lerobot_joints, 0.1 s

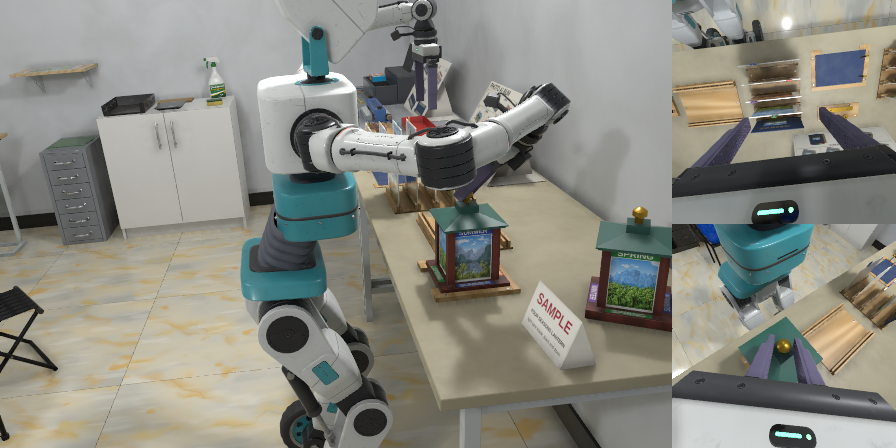R joints 98 60 -91 99 -44 97 -90, 352 -206 203, -44 48 -76, 74 68 1, 35. L joints -29 124 46 96 121 -97 29, 420 360 292, 0 0 -100, 0 100 0, 128. Torso joints 327. Base. Camera -44 -1366 634, 9 92 -37, 99 -13 -7
{"right_j1.pos": 98.5, "right_j2.pos": 60.2, "right_j3.pos": -91.2, "right_j4.pos": 98.8, "right_j5.pos": -44.4, "right_j6.pos": 96.5, "right_j7.pos": -89.7, "right_grip.pos": 27, "left_j1.pos": -29.3, "left_j2.pos": 124.2, "left_j3.pos": 46.0, "left_j4.pos": 95.6, "left_j5.pos": 120.7, "left_j6.pos": -97.5, "left_j7.pos": 29.3, "left_grip.pos": 100, "t1.pos": 327.1, "forward.pos": 0.0, "left.pos": 0.0, "turn_left.pos": 0.0}

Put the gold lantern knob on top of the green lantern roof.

{"right_j1.pos": 98.4, "right_j2.pos": 60.3, "right_j3.pos": -91.2, "right_j4.pos": 98.8, "right_j5.pos": -44.5, "right_j6.pos": 96.4, "right_j7.pos": -89.7, "right_grip.pos": 29, "left_j1.pos": -29.3, "left_j2.pos": 124.2, "left_j3.pos": 46.0, "left_j4.pos": 95.6, "left_j5.pos": 120.7, "left_j6.pos": -97.5, "left_j7.pos": 29.3, "left_grip.pos": 100, "t1.pos": 327.1, "forward.pos": 0.0, "left.pos": 0.0, "turn_left.pos": 0.0}
